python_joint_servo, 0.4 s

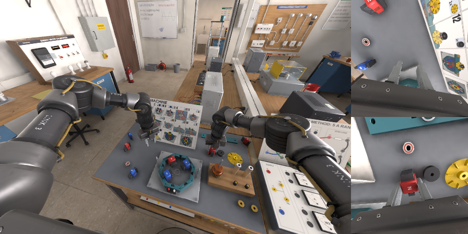R joints 83 7 -110 58 -68 4 -40, 611 -131 43, 1 0 -100, 6 -100 0, 38. L joints 96 29 -118 94 -65 4 21, 544 251 109, 0 0 -100, 73 -68 0, 38. Torso joints 785. Base. Camera 134 17 690, 75 15 -65, 19 -98 0
right.servo_j([1.445, 0.122, -1.927, 1.016, -1.186, 0.077, -0.699])
right.gripper.move(0.038)
left.servo_j([1.679, 0.507, -2.065, 1.632, -1.127, 0.071, 0.364])
left.gripper.move(0.038)
torso.move(0.785)
base.move(0.000, 0.000, 0.000)

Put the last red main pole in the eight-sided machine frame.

right.servo_j([1.445, 0.122, -1.927, 1.015, -1.185, 0.078, -0.699])
right.gripper.move(0.000)
left.servo_j([1.678, 0.556, -2.080, 1.561, -1.116, 0.091, 0.279])
